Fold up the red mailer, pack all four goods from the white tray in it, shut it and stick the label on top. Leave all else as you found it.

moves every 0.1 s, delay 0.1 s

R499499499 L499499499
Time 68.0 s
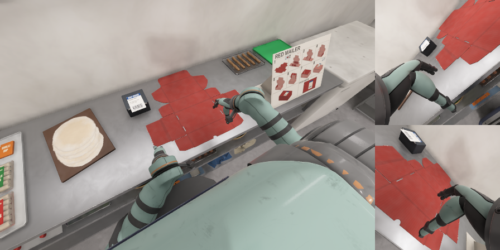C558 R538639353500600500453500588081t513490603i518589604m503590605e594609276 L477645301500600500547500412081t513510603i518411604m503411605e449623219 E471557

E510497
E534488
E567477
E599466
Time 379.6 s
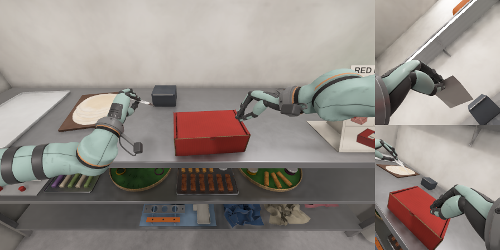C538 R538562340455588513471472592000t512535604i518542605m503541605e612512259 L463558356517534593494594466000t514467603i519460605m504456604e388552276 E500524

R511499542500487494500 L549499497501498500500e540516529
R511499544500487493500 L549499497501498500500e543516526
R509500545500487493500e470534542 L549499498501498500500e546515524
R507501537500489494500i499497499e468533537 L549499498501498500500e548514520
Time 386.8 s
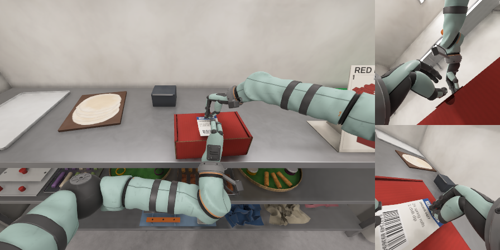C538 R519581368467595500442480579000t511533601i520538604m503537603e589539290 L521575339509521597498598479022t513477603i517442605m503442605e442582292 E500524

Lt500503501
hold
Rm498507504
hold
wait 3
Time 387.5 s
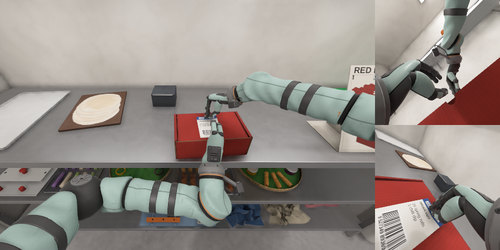C538 R519581368467595500442480579000t511533601i520538604m503537602e588539290 L521575339509521597498598479025t513479604i517442605m503442605e442583292 E500524

L500499500
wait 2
L484494489t500502500i500498500m500498500e484498501
L469489480499500499500t500508500i500492500m500492500e470500499
Rt501500500 L468488487491500494500t500513500i500487500m500487500e471503496
Rm497508505 L473489500482500490500t500517500i500483500m500483500e479505495
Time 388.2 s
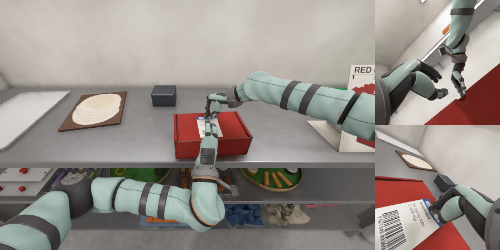C538 R519581368467595500442480579000t511533601i520538604m503537602e589539290 L513573334510524597500597476033t513483604i517438605m503438605e433583291 E500524

L477490508478500487500t500519500i500482500m500482500e484506495
L479491513476500486500i500487500e488506496
L479490515475500486500t500509500e491504496
L479491515475500486500e493503497
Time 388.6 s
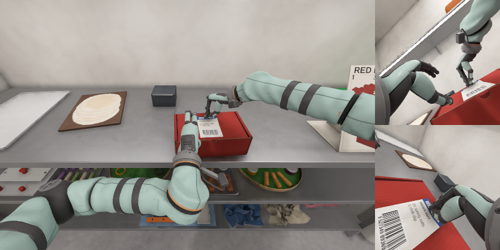C538 R519581368467594500442480579000t512533601i520538604m503537603e589539290 L505570337516549585515584448069t513501604i518420606m503420606e428585290 E500524

L481494515475500486500i500499500e496502498
L485497516476501488500e498499500
L490501519476507492500
L494504520476513496500
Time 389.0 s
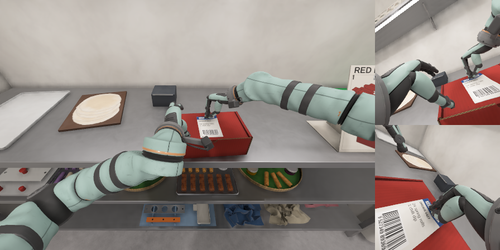C538 R519581368467595500442480579000t512533601i520538604m503537603e589539290 L497569343530573561528554421075t513505604i518417605m503417606e426585289 E500524

L497507521477516497500
L499509522477516497500
L501511521478515497500
L501512518480514497500
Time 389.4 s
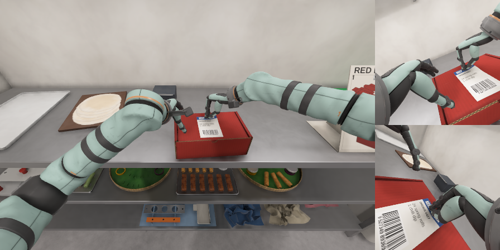C538 R519581368467595500442480579000t512533601i520538604m503537602e589539290 L496573352543587523511520403075t513505604i518417605m503417606e422579291 E500524

L501512512488509498500
L500513505
L500514501
R500503497 L500513500
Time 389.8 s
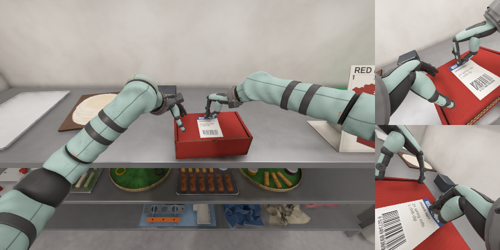C538 R519581368467595500442480579000t512533601i520538604m503537602e589539290 L497579356547588500498501400075t513505604i518417605m503417606e424576292 E500524

R501503486m498507504 L500508499
R501504475
R502505469i500502501 Lm498500501
R502505468m501499500
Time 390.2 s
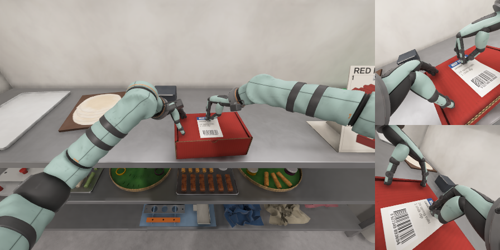C538 R520581362467594501442479579000t511533601i520538604m501544606e595535286 L497581356547588502498503400076t513505604i518417605m505417604e423579292 E500524

R502504468 Lm497500501
R500504470t501506498i499497499m502495499
R492503477t503520491i498487494m502491496e501486495 Lm496500502
R484503487t505530481i497479488m502487493e491488502
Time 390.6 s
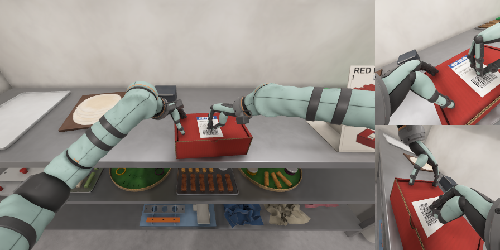C538 R520581349467594501442479579000t511535600i519539605m502542605e600529281 L497581356547588502498504400076t513505604i518417605m505417604e423579292 E500524

R485501505t504523486i499483491m501492495e486502510 Lm496500502
R490500521t504515491i502490495m501495497
R495500530t503507496i503497499m498497499
R497500531t502499499i504503501m496499500
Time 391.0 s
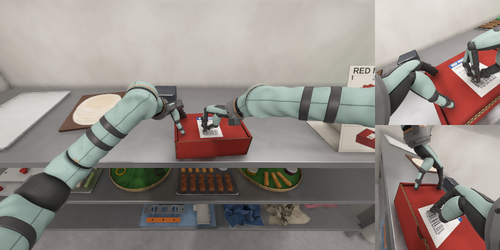C538 R515582352467595500441480579000t509538599i516535603m507541605e596530285 L497581357547588502498504400076t513505604i518417605m504417605e423579292 E500524

R498500531t502495501i505506502m498501501 Lm496500501
R500500530
R510501523i501505502
R520501513 Lm496500501
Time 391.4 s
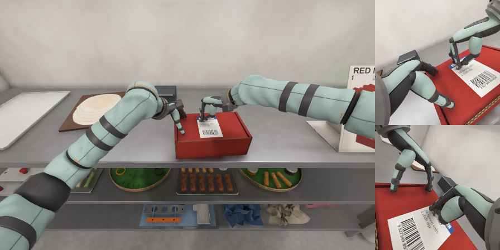C538 R514581365467594499441480579000t510534599i519537604m503540604e588538290 L497581356547588503498504400076t513505604i518417605m504417605e423579292 E500524

R525501503
R525501494t501505498i499497499m500500501 Lm495500501
R517502483t503519492i498487494m501494497e521494488
R508503474t505531483i496479488m502489493
